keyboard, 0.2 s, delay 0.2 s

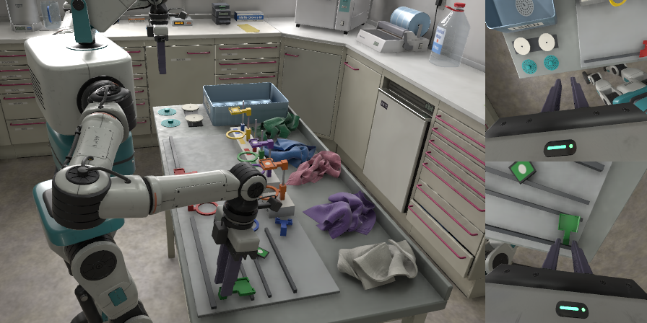R -19 690 680, -16 99 -7, 37 0 -93, 28. L -281 483 1542, 0 100 0, 24 0 -97, 24. Base. Camera 738, 2 49 87, 100 -3 0

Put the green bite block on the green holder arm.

R> f4
